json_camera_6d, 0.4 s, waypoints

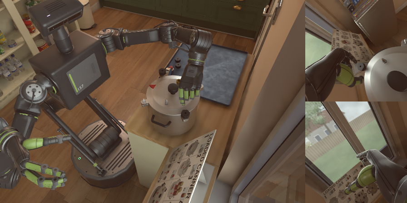R -219 132 537, 97 3 24, 18 60 -78, 96, tips 15 -12 123, 21 106 124, 4 106 125, -13 107 122, -28 104 102. L 130 -16 854, 8 70 71, 41 -67 62, 29, tips 15 -16 124, 15 -77 125, 6 -44 74, -10 -40 66, -21 -39 60. Base. Camera 898, -4 -64 -77
{"right": {"position": [-0.219, 0.132, 0.537], "rotation": [0.168, -0.797, -0.580, 0.177, 0.603, -0.778], "gripper": 0.096, "thumb": [0.015, -0.012, 0.123], "index": [0.021, 0.106, 0.124], "middle": [0.004, 0.106, 0.125], "ring": [-0.013, 0.107, 0.122], "little": [-0.028, 0.104, 0.102]}, "left": {"position": [0.130, -0.016, 0.854], "rotation": [-0.906, -0.243, 0.346, 0.415, -0.668, 0.618], "gripper": 0.029, "thumb": [0.015, -0.016, 0.124], "index": [0.015, -0.077, 0.125], "middle": [0.006, -0.044, 0.074], "ring": [-0.010, -0.040, 0.066], "little": [-0.021, -0.039, 0.060]}, "base": [0.000, 0.000, 0.000]}

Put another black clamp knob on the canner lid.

{"right": {"position": [-0.217, 0.131, 0.538], "rotation": [0.169, -0.798, -0.579, 0.176, 0.602, -0.778], "gripper": 0.096, "thumb": [0.015, -0.012, 0.123], "index": [0.021, 0.106, 0.124], "middle": [0.004, 0.106, 0.125], "ring": [-0.013, 0.107, 0.122], "little": [-0.028, 0.104, 0.102]}, "left": {"position": [0.137, -0.129, 0.967], "rotation": [-0.859, 0.083, 0.505, 0.409, -0.482, 0.775], "gripper": 0.029, "thumb": [0.016, -0.016, 0.124], "index": [0.015, -0.077, 0.125], "middle": [0.006, -0.044, 0.074], "ring": [-0.010, -0.041, 0.066], "little": [-0.021, -0.039, 0.060]}, "base": [0.000, 0.000, 0.000]}
